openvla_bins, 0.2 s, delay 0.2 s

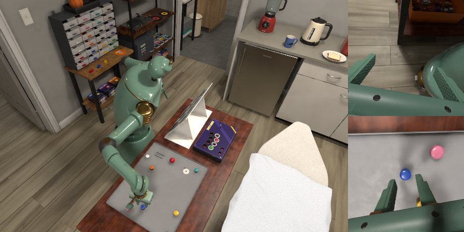R -165 459 1166, -4 71 71, -95 -24 19, 36. L -109 -145 2078, 43 87 23, -71 49 -51, 110. Base. Camera 1930, 3 -71 -71

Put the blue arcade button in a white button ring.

128 131 131 128 128 128 83 128 128 128 128 128 128 255 128 128 128
